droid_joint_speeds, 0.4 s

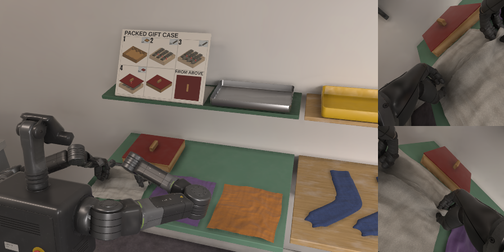R joints 79 40 -73 118 41 -85 67, 519 -107 773, 1 0 -100, 99 11 1, 8, tips 16 40 120, 21 60 123, 4 67 124, -12 63 122, -28 65 109. L joints 68 33 -60 119 34 -94 60, 513 91 774, 1 -1 -100, -99 11 -1, 12, tips 16 -40 121, 21 -63 124, 4 -70 124, -12 -66 121, -28 -68 109. Torso joints 152. Base. Camera -593 -733 1788, 81 29 -50, 31 -95 -5

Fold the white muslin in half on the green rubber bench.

[-0.01, -0.02, -0.01, -0.03, -0.03, 0.03, -0.01, 1.00, 0.000, 0.007, 0.001, -0.002, -0.005, 0.000, 0.001, -0.008, 0.001, 0.000, -0.004, 0.000, 0.000, -0.004, 0.000, 0.01, -0.01, 0.00, -0.05, 0.00, 0.02, -0.02, 0.99, 0.000, -0.005, -0.002, 0.000, 0.006, -0.003, -0.001, 0.007, -0.001, 0.000, 0.009, 0.000, -0.002, 0.005, 0.000, 0.000, 0.000, 0.000, 0.000]
